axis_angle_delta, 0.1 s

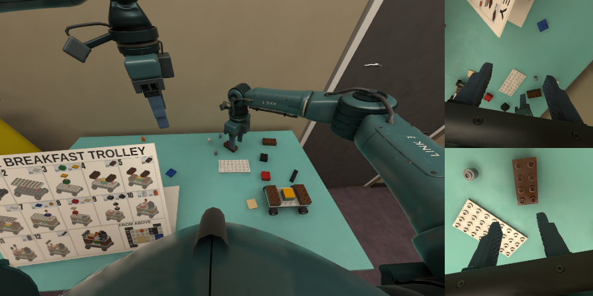R 557 -86 72, -1 -1 -100, 76 -65 -1, 47. L 410 118 316, 0 0 -100, 96 29 0, 68. Base. Head -3 46. Camera 110 -4 502, 70 -4 -72, -5 -100 0

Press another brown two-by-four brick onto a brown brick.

right position: 3.5 1.4 -0.8; rotation: 0.00 -0.09 -1.00 5.5
left position: 0.0 0.0 0.0; rotation: -0.83 0.56 0.01 0.1
base: 0.0 0.0 0.0
